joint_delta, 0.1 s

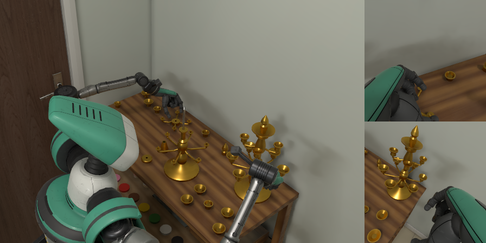R joints 115 67 -63 94 106 -88 15, 517 -270 309, -9 24 -97, 92 40 1, 38, tips 15 11 125, 15 83 125, 6 44 74, -10 40 66, -21 39 60. L joints 108 88 -91 93 106 -49 22, 570 431 109, 11 -49 -87, -98 -22 -1, 34, tips 15 -13 124, 15 -80 125, 7 -44 74, -10 -40 66, -21 -39 60. Torso joints 162. Base. Camera -166 -1066 1336, 36 71 -61, 90 -44 4

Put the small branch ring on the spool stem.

R498500499500500501499499t500500500m500500500r500500500l500499500 L479461472391573525392501t500500500i500500500m500500499r500500499l500500500 B500500500
